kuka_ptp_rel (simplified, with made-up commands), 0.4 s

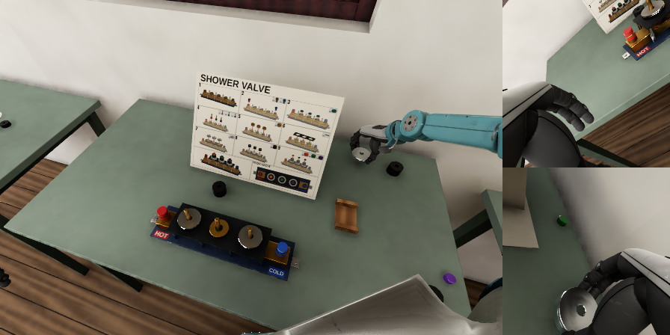R joints 67 64 -100 57 118 -20 -26, 511 -544 44, 0 -1 -100, 100 3 0, 51, tips 15 13 124, 24 79 125, 6 78 125. L joints 54 99 -81 125 72 -25 7, 341 389 154, 0 0 -100, -90 44 0, 56, tips 15 -11 124, 24 -82 126, 6 -83 125. Torso joints 409. Base. Head -19 50. Camera 111 -25 621, 61 -20 -77, -32 -95 0

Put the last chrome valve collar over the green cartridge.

R: PTP_REL {A1 1.26, A2 13.09, A3 0.23, A4 24.35, A5 -6.76, A6 -0.73, A7 -5.31}
R: GRIP(36.1)
L: GRIP(55.7)
